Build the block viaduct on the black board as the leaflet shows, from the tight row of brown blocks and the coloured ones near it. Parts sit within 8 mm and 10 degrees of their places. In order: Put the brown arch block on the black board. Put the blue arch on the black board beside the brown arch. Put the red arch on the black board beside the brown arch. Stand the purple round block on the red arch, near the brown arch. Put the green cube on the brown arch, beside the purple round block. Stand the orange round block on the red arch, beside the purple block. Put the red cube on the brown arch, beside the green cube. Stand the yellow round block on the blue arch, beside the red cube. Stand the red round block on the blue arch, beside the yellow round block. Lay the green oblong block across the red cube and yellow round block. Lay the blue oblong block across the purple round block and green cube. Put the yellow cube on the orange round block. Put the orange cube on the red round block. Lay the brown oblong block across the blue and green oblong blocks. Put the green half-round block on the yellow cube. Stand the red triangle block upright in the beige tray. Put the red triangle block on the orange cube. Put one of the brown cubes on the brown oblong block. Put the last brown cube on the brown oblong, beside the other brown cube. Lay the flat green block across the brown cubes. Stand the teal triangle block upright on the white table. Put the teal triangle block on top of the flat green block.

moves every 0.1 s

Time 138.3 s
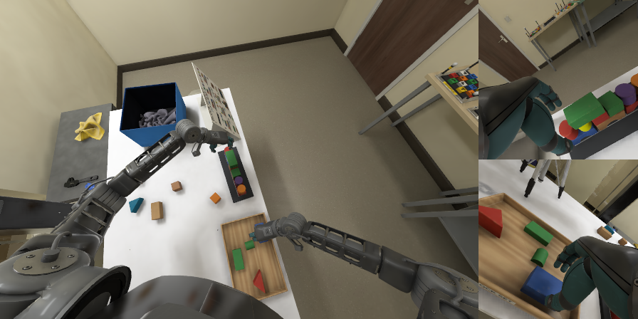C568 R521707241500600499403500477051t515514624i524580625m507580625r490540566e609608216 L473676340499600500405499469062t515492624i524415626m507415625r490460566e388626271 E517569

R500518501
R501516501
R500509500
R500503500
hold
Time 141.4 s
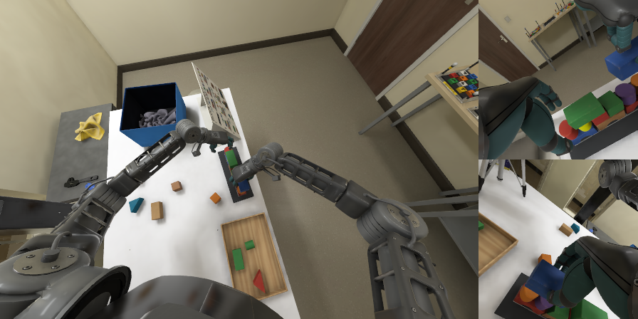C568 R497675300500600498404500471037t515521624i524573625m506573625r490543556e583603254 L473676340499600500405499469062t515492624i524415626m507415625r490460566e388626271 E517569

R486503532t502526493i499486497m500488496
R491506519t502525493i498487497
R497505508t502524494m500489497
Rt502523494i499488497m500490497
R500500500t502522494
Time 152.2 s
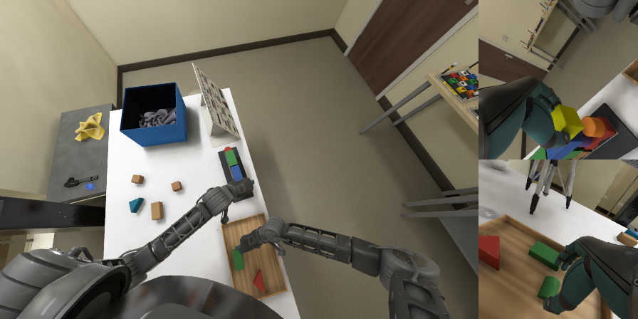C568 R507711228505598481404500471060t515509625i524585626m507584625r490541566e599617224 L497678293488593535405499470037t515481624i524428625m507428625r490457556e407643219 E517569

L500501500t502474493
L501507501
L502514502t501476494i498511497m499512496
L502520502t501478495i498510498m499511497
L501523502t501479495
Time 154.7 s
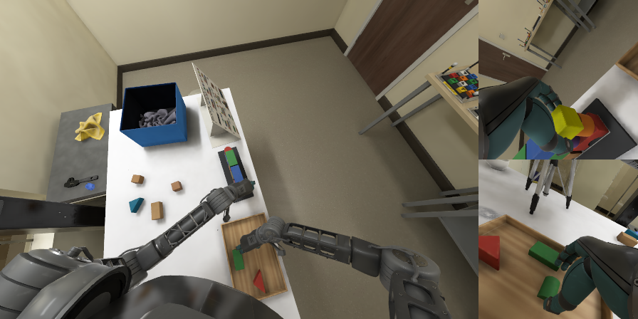C568 R507711228505598481404500471060t515509625i524585626m507584625r490541566e599617224 L497692295488593535405499470062t515492625i524415626m507415626r490460565e407643220 E517569

L499480499r500500501
L491474498498498499500
L480472496496495498500
L467482492493490497500
L457498490491487496500
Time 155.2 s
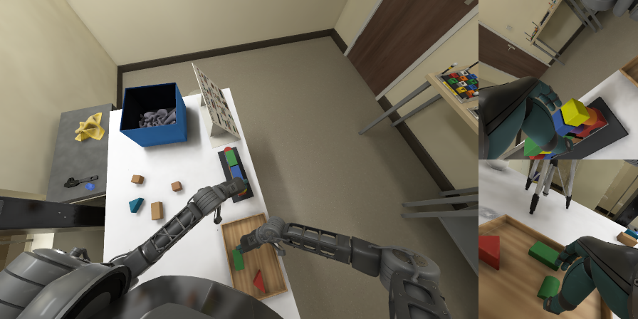C568 R507711228505598481404500471060t515509625i524585626m507584625r490541566e599617224 L489680293489595529407500462062t515492625i524415626m507415626r490460566e402641216 E517569

L457513490490486495500e479485472
L462523492490485495500
L467532494491485494500
L470538495491485494500
L473537495491486494500
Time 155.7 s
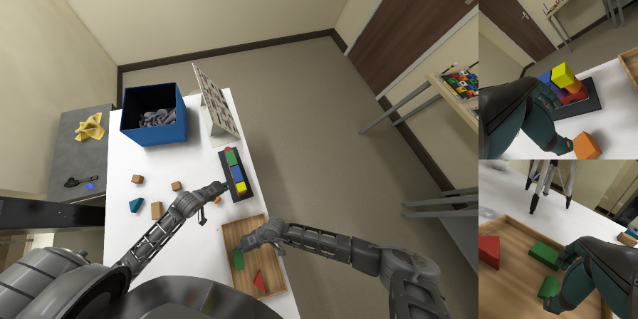C568 R507711228505598481404500471060t515509625i524585626m507584625r490541566e599617224 L469694288494600508421500438062t515492625i524415626m507415626r490460566e393633204 E517569

L479532496493487494500
L486526497496492496500
L492522498498497499500
L496513500
L499504500
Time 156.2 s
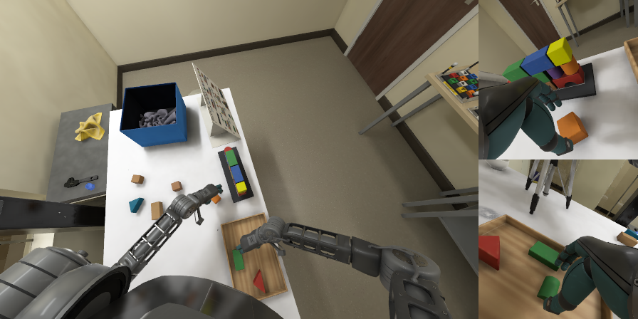C568 R507711228505598481404500471060t515509625i524585626m507584625r490541566e599617224 L462707286499600500430499429062t515492625i524415626m507415626r490460566e392632202 E517569

hold
L500500500
hold
L501506500
L501512500
L500517499
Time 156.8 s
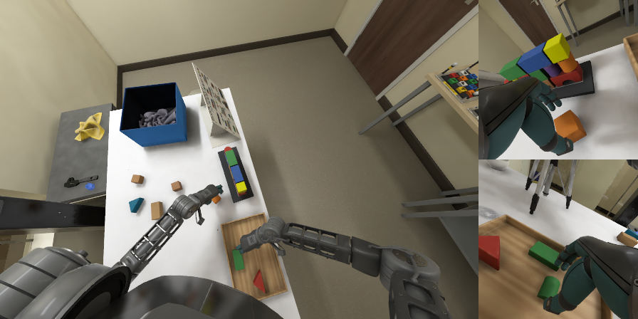C568 R507711228506598481404500471060t515509625i524585626m507584625r490541566e599617224 L462710286499600500430499429062t515492625i524415626m507415626r490460566e393633202 E517569

L500518499
L500517499
L501515500501500500500
L501510500
hold
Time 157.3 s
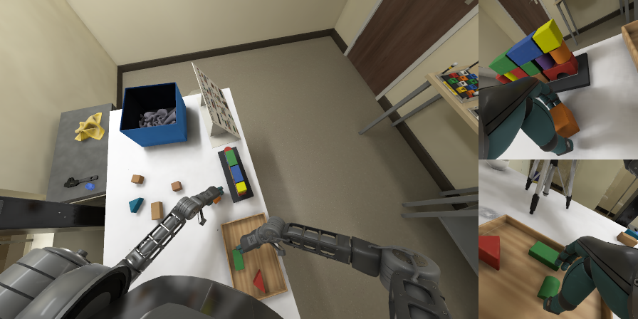C568 R507711228506598481404500471060t515509625i524585626m507584625r490541566e599617224 L462718286499600501430500429062t515492625i524415626m507415626r490460566e394634204 E517569

hold
Lt500497500i500503500m500504500
Lt500489500i500512500m500512500
Lt500489500m500512500
Lt500489500i500511500m500506500
Lt500497500i500505500m500505500
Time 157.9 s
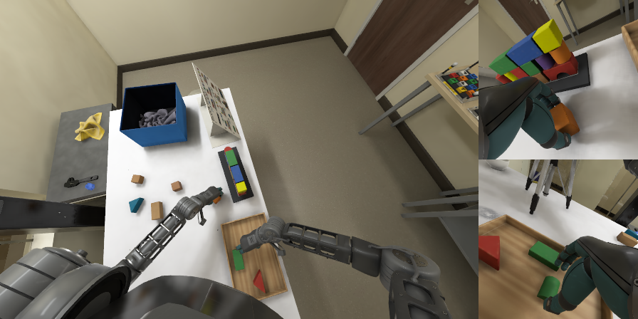C568 R507711228505598481404500471060t515509625i524585626m507584625r490541566e599617224 L462718286499600501430500429041t515482625i524426626m507426626r490460566e394634204 E517569

Lt500490498i499506499m499507498r500500499
Lt502473492i498514496m499515494r500500497
Lt504457483i498521493m499520491
L500499500t504460485i498519494m499519492r500500497
L500491501t504460485i498521494m499520493r500500497
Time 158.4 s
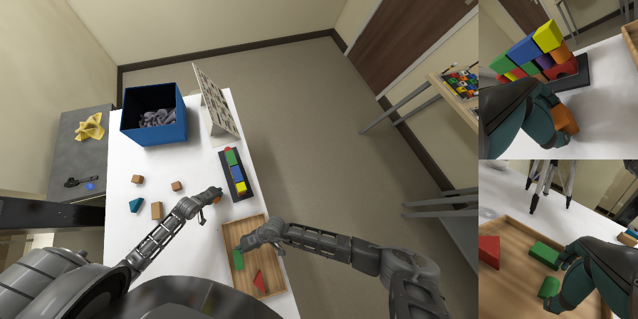C568 R507711228505598481404500471060t515509625i524585626m507584625r490541566e599617224 L462718286499600501430500429037t515480624i524429625m506429625r490460563e394634204 E517569

L500481502t503463487i498519494m499519493
L502470510500503500500t503468490i499517496m500517495r500500497
L505462520500506500500t502474493i499514497m500514496r500500497e489502518
L507459528500508500500t501480495i499511498m500510497e489505528
L508461531500509500500t500486497i499508498m500508497r500499497e490506536
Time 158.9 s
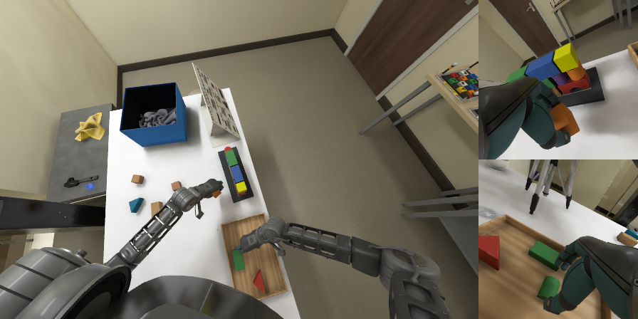C568 R507711228505598481404500471060t515509625i524585626m507584625r490541566e599617224 L464701294499600501425500434037t515481624i524428625m506428626r490460559e390634210 E517569

L509462532500509500500t500490498i499506499m500506498e493506541
L509463534499509500500e496506544
L510467537499510500500t501483497i499508499m500508498r500498499e500506547
L510472540500510500500t502474494i499512497m499512496
L511478543500509500500t503467491i498516496m499516495
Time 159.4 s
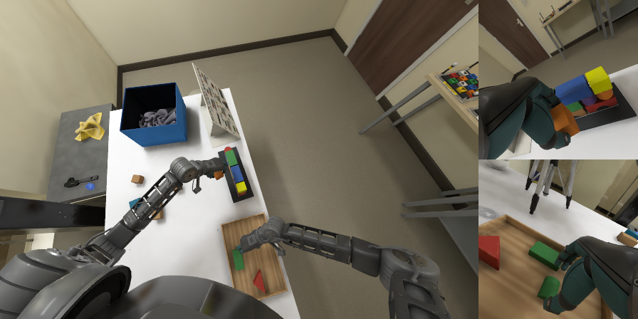C568 R507711228506598481404500471060t515509625i524585626m507584625r490541566e599617224 L469683313499600501414499449038t515481624i524429626m507429625r490457556e389637235 E517569

L512483546500509499500t503468491m499515495
L512489548500509499500t502469491
L512495549500509500500t502472492i499514496
L512498548501509500500t502474494i499513497m500513496
L512500545501509500500t501476494i499512497m500512496e526494540
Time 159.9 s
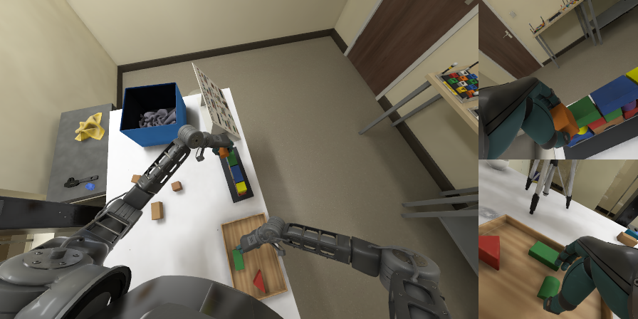C568 R507711228506598481404500471060t515509625i524585626m507584625r490541566e599617224 L476678339499600500407499464037t515481624i523429625m506429625r490457556e399636262 E517569

L510503534500507500500t501478495i499511498m500511497
L506506522t501481496i499510498m499510497
L502505510t501482496i499509498m499509497
L500502503t501483497
hold
